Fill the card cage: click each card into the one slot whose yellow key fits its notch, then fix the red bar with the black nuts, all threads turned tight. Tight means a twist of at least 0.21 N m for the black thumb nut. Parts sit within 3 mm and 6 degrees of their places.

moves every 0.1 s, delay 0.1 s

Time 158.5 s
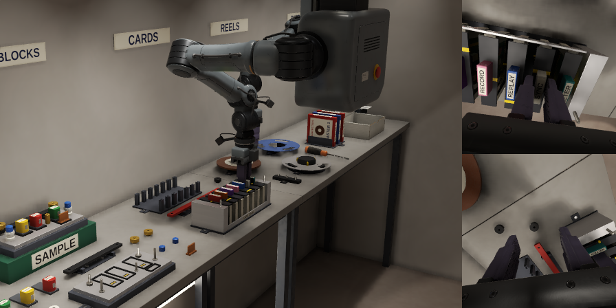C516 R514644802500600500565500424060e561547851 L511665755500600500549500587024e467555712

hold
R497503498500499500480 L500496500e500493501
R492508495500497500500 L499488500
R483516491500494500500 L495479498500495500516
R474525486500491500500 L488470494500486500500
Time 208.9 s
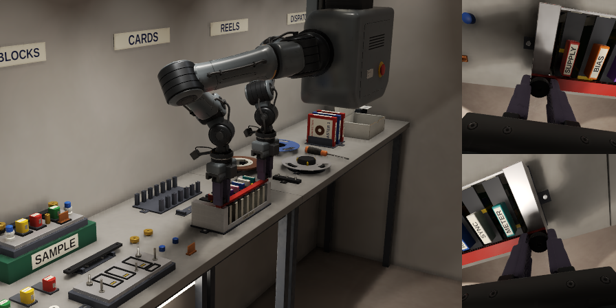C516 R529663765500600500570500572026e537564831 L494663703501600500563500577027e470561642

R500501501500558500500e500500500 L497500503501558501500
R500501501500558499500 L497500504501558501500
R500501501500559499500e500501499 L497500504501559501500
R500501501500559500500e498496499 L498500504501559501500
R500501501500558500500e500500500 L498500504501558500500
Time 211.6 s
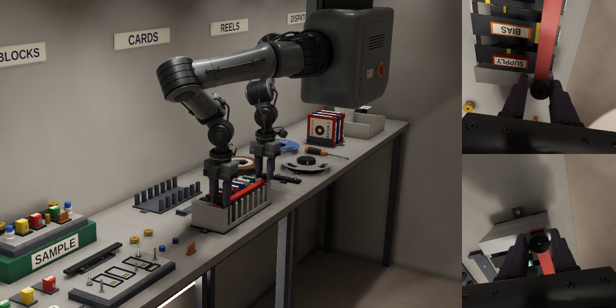C516 R529663765500600500589500454034e536561830 L493663704500600500589500455034e469559643

R499500500500442500500 L500500500500446500500
R500500500499441500500e494482493 L500500500500446500500
R501500500499441500500 L500500501500445500500e500501500
R500499500500442500500 L500500500500446500500
R500499499500442500500 L500500500500446500500
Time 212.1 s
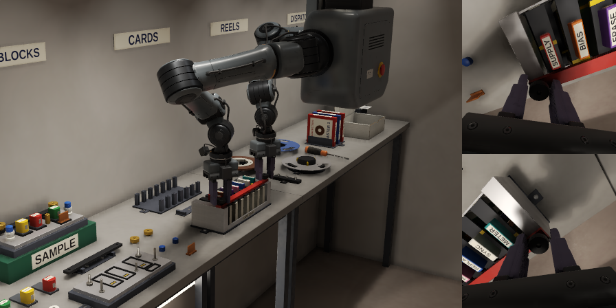C516 R529663765500600500580500560034e532552826 L493663704500600500584500555034e469561643

R500500500500442500500 L500500499500446500500
R500500500500442500500 L500500500500446500500e501503497
R499500500499442500500e495483489 L500500500500446500500
R500500500499442500500e498493495 L500500500500446500500
R500500500500442500500 L500500500500445500500
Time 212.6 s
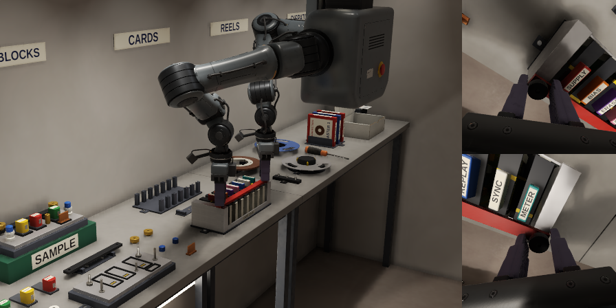C516 R528663765501600500481500598034e529544820 L493663704500600500496500600034e470562641

R501500500500442500500e500500500 L500500500500445500500e501502499
R499499500499442500500 L499500500500446500500
R500500500499442500500e501502502 L500500501500446500500
R500500500500441501500 L500500500500446500500
R501500500500441500500e500501501 L501500500500446500500e500501500
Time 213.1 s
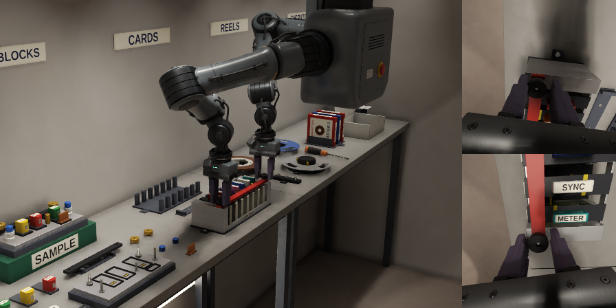C516 R529663765501600500404501526034e529543820 L493663704500600500411500546034e471564640

R499500500500442500500e500502500 L500500500500446500500
R500501501500442500500e501502503 L499500501500446500500
R500500500499442500500 L500500500500446500500
R500500499499446500500 L500500499501446500500
R500500500500466500500 L500500499501446500500
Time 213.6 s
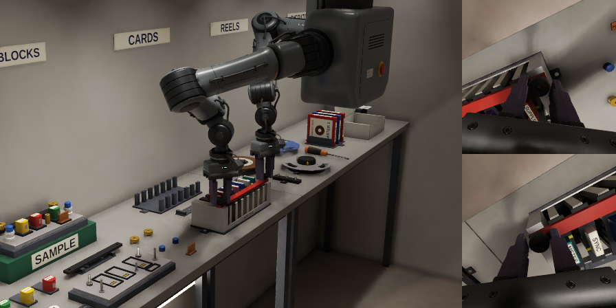C516 R528663765500600500434500425034e529542819 L493663704500600500415500447034e471565640

R500500500500488500466 L501500500500449499466e500501500
L500500501500469499500
L499500501500489500500
hold
hold
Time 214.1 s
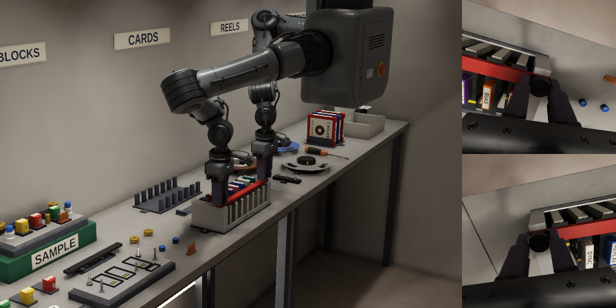C516 R528663765500600500450500413032e528540817 L493663704500600500460500409029e472566639

hold
R500500500500505500500 L501500501500505500500
R500500500500525500500 L501500501500525500500
R500500500501547500500 L501500500500547500500
R500500500501557499500 L501500500500557500500e498496501
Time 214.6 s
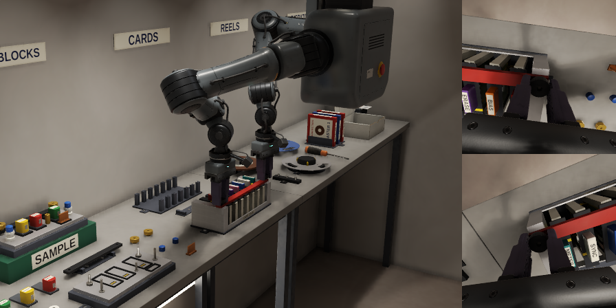C516 R528663765500600499429500430026e529541819 L493663704500600500437500422027e472566639

R500500500500558499500 L500500500500559500500
R500500500500558500500 L500500499500558500500
R500500500501558500500 L499500499500558500500
R500500500501558499500 L498500499500559501500e499496502
R500500500500558499500 L498500499500558501500
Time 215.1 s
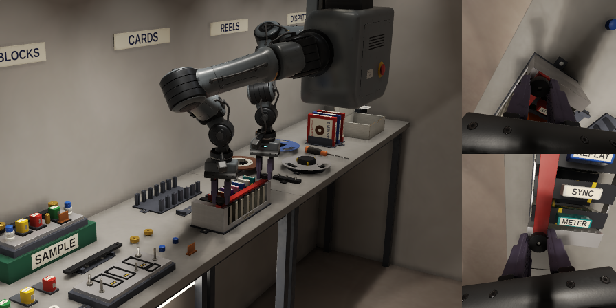C516 R529663765500600500406500533026e532551825 L494663704500600500403500523027e471565640

R500500500500559500500 L497500499500558501500
R499500500500559500500e506514506 L496500499500558501500e498495500
R499500500500558499500 L496500500500558501500e498495502
R499500500500558499500 L496500500500558501500e498495503
R499500500500559500500 L495501501500558501500
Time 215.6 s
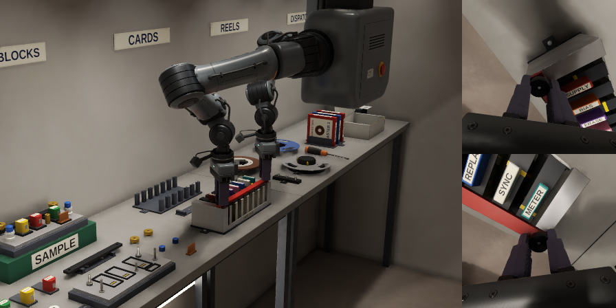C516 R529663765500600500488500599026e535559829 L494663704500600500478500598027e470563641

R499500500500559500500 L495501502500559501500
R499500501500558500500e505511503 L495501502500559501500
R499500501500558500500e499498499 L495501503501558501500
R499500501500559500500 L496501504501558501500
R499500501500558500500e499498499 L496501504501558501500
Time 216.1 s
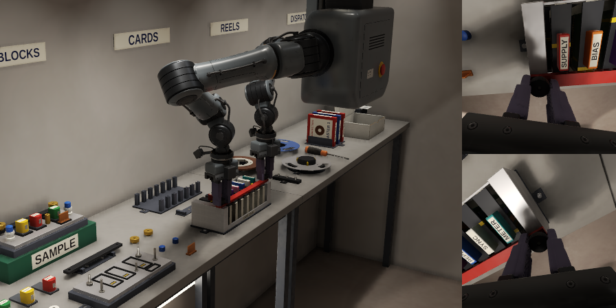C516 R529663765500600500585500553026e537564831 L494663703500600500579500562027e470561642

R499500501500558500500e498498498 L497501505501558501500e498495504
R500500501501559499500e500503500 L497501505501558500500e498495505
R500500501500559499500e499500499 L498501505501558500500e498495503
R500501501500558499500 L499501505501558500500
R500501501500558499500e500500500 L499501505501559500500
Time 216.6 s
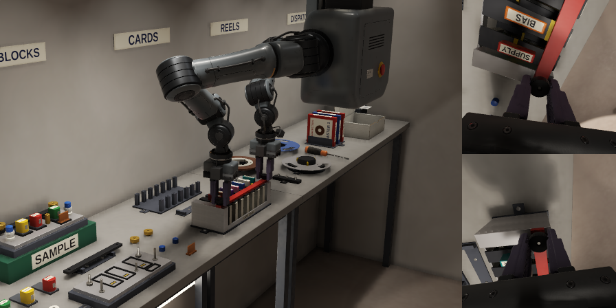C516 R528663765500600500585500447026e537564831 L493663703500600499590500457027e469559643

R500501501500559499500e499498499 L500501505501559500500
R500501501500559499500 L500501504501558500500
R500501501500554500500 L501501504501554500500
R501501501500533500500 L501501503501533500500
R501501501500512500500 L501501502501511500500
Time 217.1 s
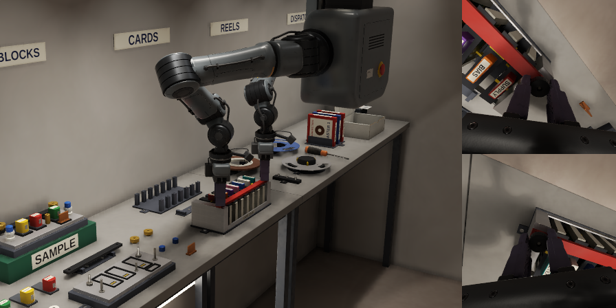C516 R528663765500600500497500400026e539568832 L493663704499600500508500400027e468557645

hold
hold
R501500501500499500510 L501501502500500500510
R501500501500499500508 L501501502500500500507
hold
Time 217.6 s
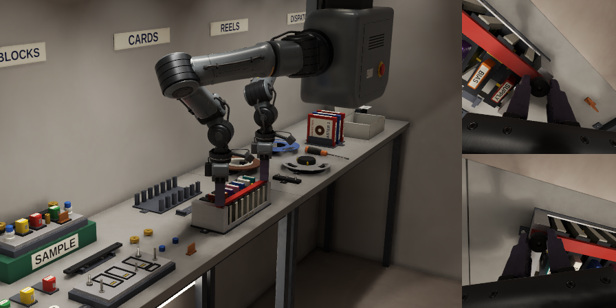C516 R528663765500600500493500400026e539569833 L493663704499600500503500400027e468557645

hold
hold
R500500500500500500500
R499500499500496500500e498497499 L500500500500496500500
R500500499500476500500e496492499 L500499500501476500500
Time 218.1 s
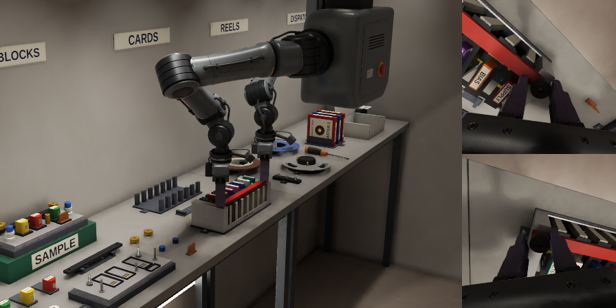C516 R529663765500600500494500400034e539569833 L493664704499600500504500400034e468557645

R500500500500455500500 L500499500501455500500e501500497
R500500500500446500500 L500500500500446499500
R500500501500445500500e494486496 L500500500500444499500
R500500500499445500500 L500500500500444500500
R500500500500445500500e494486496 L500500500500444500500
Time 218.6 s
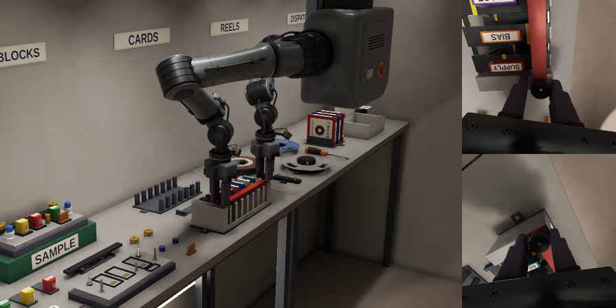C516 R529663765500600500565500424034e536563831 L493663704500600500573500432034e468558644

R500500500500444500500 L500500500500444500500
R499500500500444500500e493484493 L500500500500444500500e501503498
R500500500500445500500 L501500500500444500500
R500500500499444500500 L500500500500444500500
R500500500499444500500e494484492 L500500500500444500500e501503497
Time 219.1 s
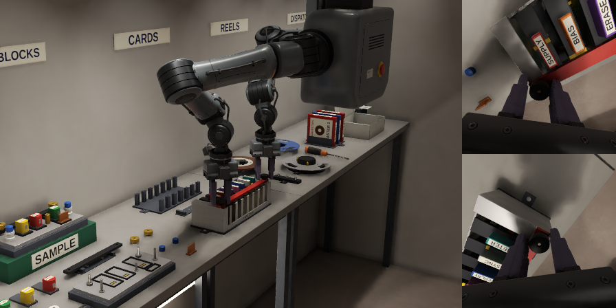C516 R528663765500600500595500531034e533555827 L493663704500600500591500542034e469561643

R501500500500445500500 L500500501500445500500
R500500500500445500500 L500500500500445500500e500501498
R500500500500444500500 L500500499500444500500
R500500500499444500500e495484489 L500500500500444500500
R500500500499444500500 L500500500500444500500
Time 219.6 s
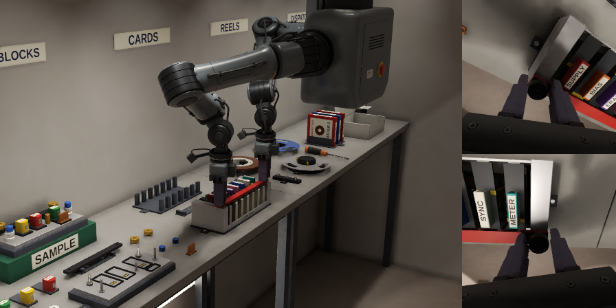C516 R528664765501600500529500596034e530547822 L493663704500600500517500598034e470562641

R500499500499445500500e499495498 L500500500500444500500e501501499
R500499500500449500466 L500500500500448500466
R500500500500468501500 L500500500500468500500
hold
R500500500500498500500 L500500500
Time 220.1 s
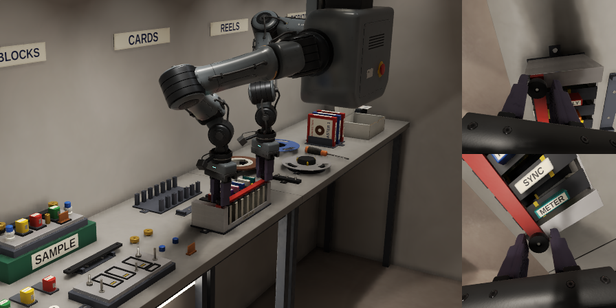C516 R529663765500600500441500581033e529542818 L493663704500600500432500573028e471564641

hold
hold
R500500500500504499500 L499500502500503500500
R500500500500523499500 L499500502500522500500
R500500500500542500500 L499500502500542500500
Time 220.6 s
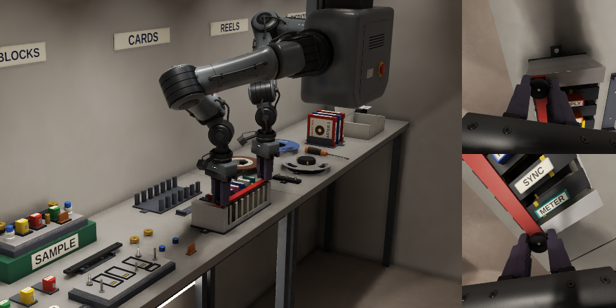C516 R529663765500600500446500584027e529542818 L494663704500600500436500577027e471564641

R500500500500550500500 L499500502500551500500e497496503
R500500500500552500500 L499500502500552500500
R500500500500552500500e505514511 L499500502500552500500
R500500501500551500500 L499500502500553500500e497496501
R500500501500551500500 L499500502500553500500
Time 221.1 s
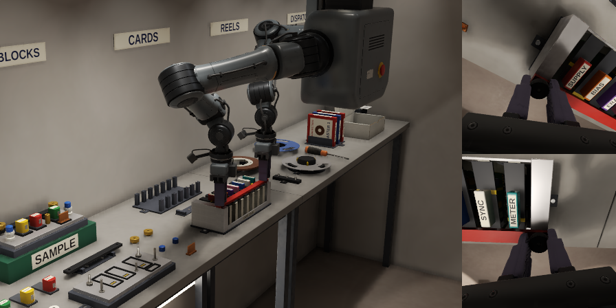C516 R529663765500600500538500593027e531550824 L493663704500600500525500597027e470563641

R500500501500552500500 L499500502500553500500
R500500501500552500500e505513507 L499500502500552500500e498496503
R500500501500551500500 L498500502500552500500
R500500501500552500500 L498500502500553500500
R500500501500552499500 L498500501501553500500e499494502
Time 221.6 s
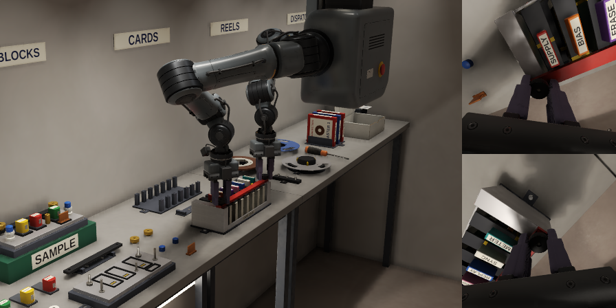C516 R529663765500600500598500520027e534557829 L494663704500600500595500532027e469561643

R500500501500553499500 L498500501501553500500
R500500500501549500500e503510502 L498500501500550501500
R500500500501531500500 L498500500500531501500
L497500500500512501500
hold
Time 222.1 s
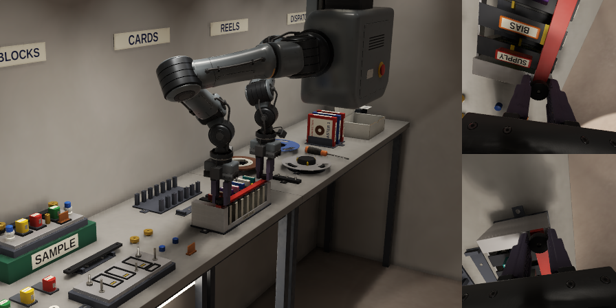C516 R529663765500600500585500448027e537563831 L494663704500600500591500459027e468559644

hold
R499500500500502500510 L497500500500502501510
R499500500500502500509
hold
hold
R500500500
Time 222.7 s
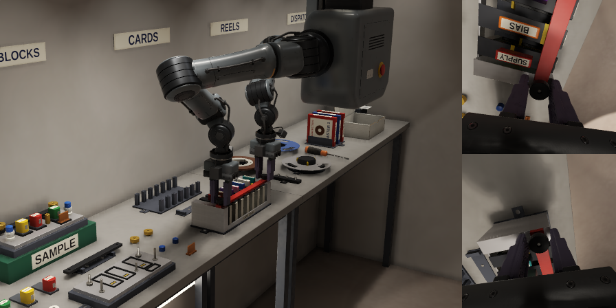C516 R529663765500600500585500447037e537564831 L493663704500600500591500458036e468559644

hold
R500499500 L501499500
R500497500 L500497500
R500494500 L500493500
R500489500 L500489500
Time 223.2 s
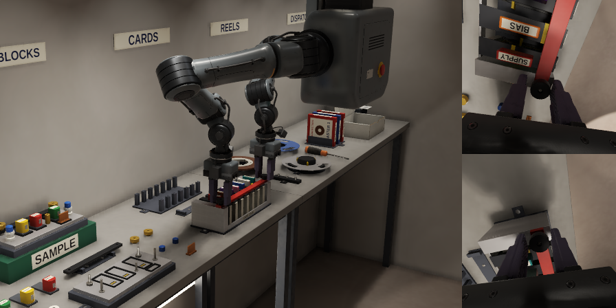C516 R529663765500600500584500446036e537563831 L493663704499600500590501457036e468559644

R500482501500499500534 L499483499500500500534
R500475501e497474502 L499475499
R501472508e500464507 L493471495
R502472521 L483472488
R504475530 L476475483
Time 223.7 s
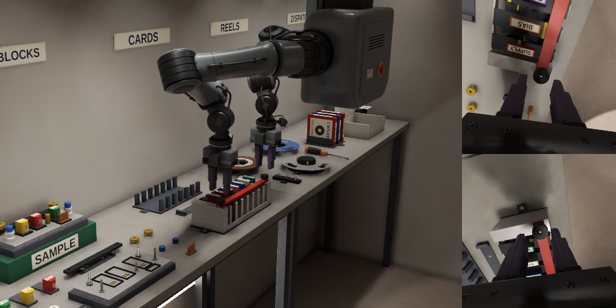C516 R529652767500600500585500447040e536552833 L492652703499600501590501457040e470553639

R506479534 L472480480
R505485531e525483525 L474485481
R503490523 L481490486
R502494513 L489494492
hold
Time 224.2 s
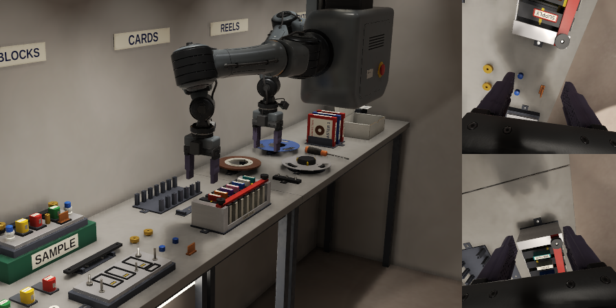C516 R531641783500600500585500447070e548542847 L479641693499600501590501457070e480548624

R500500501
hold
hold
hold
hold
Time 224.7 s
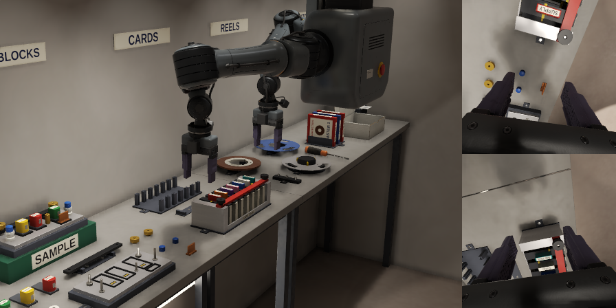C516 R531641784500600500585500447070e549542848 L478641692499600500590501457070e480548624

hold
hold
hold
hold
hold
